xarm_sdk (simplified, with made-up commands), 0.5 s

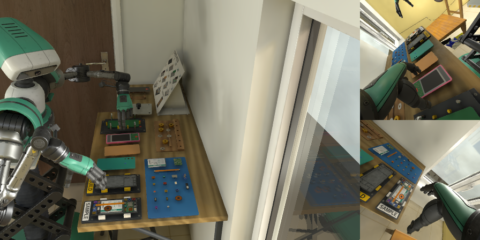R 322 -435 1029, 0 0 -100, 100 0 0, 96, tips 15 -12 123, 21 106 124, 4 106 125, -13 107 122, -28 104 102. L 433 126 945, 1 0 -100, -3 100 0, 84, tips 15 3 124, 24 -97 125, 7 -97 125, -10 -40 66, -21 -40 59. Base. Camera 495 -1339 1761, 13 87 -48, 99 -14 3
right.set_servo_cartesian([322.0, -434.9, 1028.7, 179.8, 0.1, 90.0])
right.set_gripper_position(850)
right.move_thumb(14.9, -12.0, 123.1)
right.move_index(21.1, 105.6, 124.2)
right.move_middle(3.9, 106.3, 125.3)
right.move_ring(-12.5, 106.7, 121.6)
right.move_little(-28.1, 104.4, 102.2)
left.set_servo_cartesian([432.6, 126.5, 944.5, -179.7, 0.4, -178.2])
left.set_gripper_position(748)
left.move_thumb(15.0, 2.8, 124.5)
left.move_index(23.6, -96.6, 125.0)
left.move_middle(6.7, -96.6, 125.2)
left.move_ring(-10.0, -39.9, 66.0)
left.move_little(-21.2, -39.5, 59.2)
base.move(0.0, 0.0, 0.0)

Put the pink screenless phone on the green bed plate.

right.set_servo_cartesian([322.1, -434.9, 1028.5, 179.8, 0.0, 90.0])
left.set_servo_cartesian([432.0, 95.7, 900.1, -179.7, 0.3, -177.2])
left.set_gripper_position(750)
left.move_thumb(14.7, 3.1, 124.4)
left.move_index(23.6, -96.9, 124.8)
left.move_middle(6.7, -96.4, 125.1)
left.move_ring(-10.1, -40.0, 65.2)
left.move_little(-21.5, -39.0, 58.6)
base.move(0.0, -0.1, 0.0)
